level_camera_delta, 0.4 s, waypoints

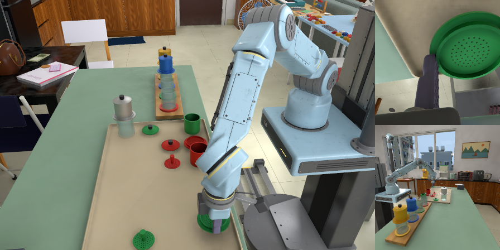R 64 553 443, -1 100 1, -9 -1 100, 64. Base. Camera 1428, 0 54 84, 100 0 0

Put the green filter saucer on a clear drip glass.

R470457637500500500490 B500500500
